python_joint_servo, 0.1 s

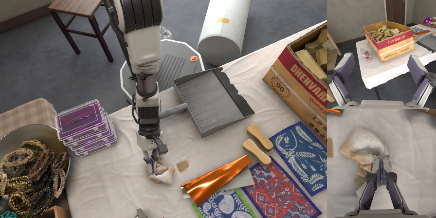R joints 77 48 79 18 32 154, 336 -721 23, 14 -59 -79, -63 -67 39, 2. L joints 110 40 76 71 -82 21, 625 361 393, 43 -90 -7, -89 -41 -18, 96. Torso joints 808. Camera 572 -900 841, -29 42 -86, 92 37 -14
right.servo_j([1.351, 0.834, 1.386, 0.316, 0.559, 2.689])
right.gripper.move(0.002)
left.servo_j([1.924, 0.700, 1.329, 1.231, -1.431, 0.374])
left.gripper.move(0.096)
torso.move(0.808)

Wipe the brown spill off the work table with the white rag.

right.servo_j([1.376, 0.766, 1.439, 0.410, 0.602, 2.656])
right.gripper.move(0.000)
left.servo_j([1.922, 0.698, 1.326, 1.233, -1.432, 0.375])
